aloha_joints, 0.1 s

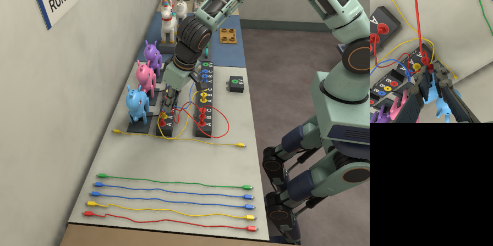R joints 19 46 56 97 -62 56 -99, 592 148 176, 28 -9 -96, 34 94 1, 11. Torso joints 381. Base. Camera 419 800 749, 13 -70 -70, -98 -19 1
[0.325, 0.804, 0.976, 1.693, -1.090, 0.986, -1.722, 0.08, 0.381, 0.000, 0.000, 0.000]

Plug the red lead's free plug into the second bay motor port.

[0.405, 0.794, 1.004, 1.620, -0.887, 1.116, -1.701, 0.00, 0.381, 0.000, 0.000, 0.000]
